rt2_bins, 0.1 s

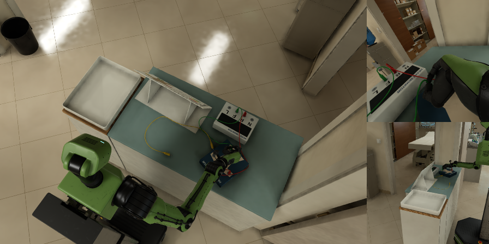R 599 -369 910, 73 35 -59, 42 -91 -1, 0, tips 17 38 105, 20 54 107, 6 44 71, -10 40 63. Base. Camera -32 -364 2526, 35 16 -92, 49 -87 3

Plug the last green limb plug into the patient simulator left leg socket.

0 127 128 127 128 128 128 255 127 125 130 127 131 130 128 128 127 128 128 128 128 128 128
